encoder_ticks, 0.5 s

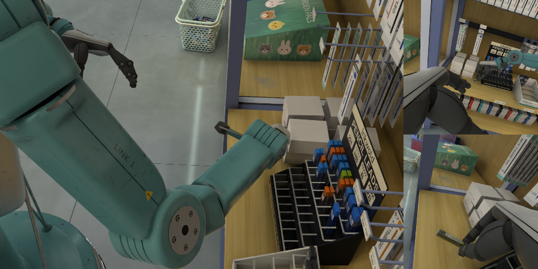R joints 31 24 -23 76 38 -36 8, 591 -224 472, 3 28 -96, 100 8 5, 0, tips 14 35 126, 16 52 126, 6 44 68. L joints 11 38 -31 119 68 -38 20, 381 47 620, -30 -77 -57, -94 35 3, 96, tips 15 12 123, 21 -106 124, 4 -106 125. Torso joints 105. Camera 72 -603 1182, 47 52 -71, 75 -66 0
2401,2326,1786,2907,2484,1633,2140,0,14,35,126,16,52,126,6,44,68,2168,2475,1696,3401,2817,1613,2275,96,15,12,123,21,-106,124,4,-106,125,105

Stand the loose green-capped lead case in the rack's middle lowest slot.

2329,2317,1806,3066,2214,1567,2211,0,15,44,123,17,48,125,6,44,68,2168,2475,1696,3401,2816,1613,2275,96,15,12,123,21,-106,124,4,-106,125,105
